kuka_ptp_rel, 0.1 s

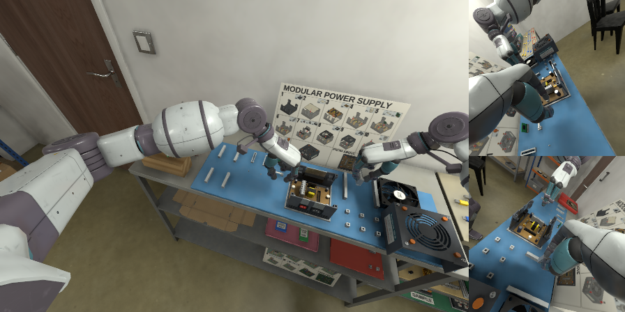R joints 56 55 -45 93 98 -76 -62, 644 -305 953, 0 1 -100, 8 100 1, 0, tips 22 45 153, 24 75 154, 9 56 78. L joints 68 37 -68 107 83 -63 -30, 572 -32 957, 0 -4 -100, 0 100 -4, 9, tips 22 -37 153, 23 -79 155, 9 -54 93. Torso joints 540. Base. Head 14 48. Camera 141 19 1517, 64 16 -75, 25 -97 0

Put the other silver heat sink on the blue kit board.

L: PTP_REL {A1 0.06, A2 -1.74, A3 -0.48, A4 -0.44, A5 -1.34, A6 0.04, A7 1.41}
